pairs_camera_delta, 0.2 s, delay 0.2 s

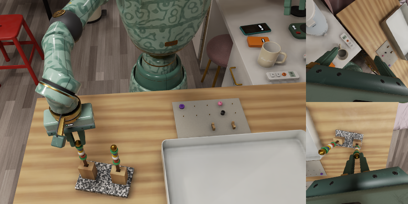R -200 102 754, -2 64 77, -97 16 -16, 16. L 527 -345 1057, 10 90 42, -74 35 -57, 110. Base. Camera 874, 0 -64 -77

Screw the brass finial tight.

R: position x=-1 y=+1 z=+0 rotation rx=-0.6 ry=+14.4 rz=+17.4 grip=-2 | L: position x=+0 y=+0 z=+0 | base forward=+0 left=+0 turn_left=+0.0
